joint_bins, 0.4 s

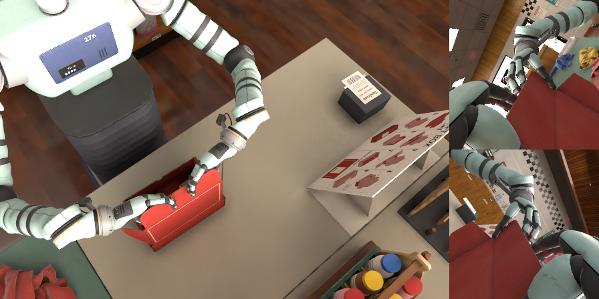R joints 47 34 -17 97 106 -69 -27, 546 -57 264, 32 50 -81, 10 83 55, 71, tips 15 -3 105, 17 82 105, 3 81 105. L joints 49 37 -19 96 111 -68 -30, 547 66 265, 30 -50 -81, -8 83 -55, 71, tips 15 3 104, 17 -82 105, 4 -81 105. Torso joints 255. Base. Camera 838 -93 1123, -35 27 -90, 59 81 1

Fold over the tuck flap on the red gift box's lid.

106 120 139 137 153 117 57 222 126 128 128 128 128 128 128 128 128 105 119 143 136 154 113 57 221 128 127 128 129 128 128 128 128 128 128 128 128 128
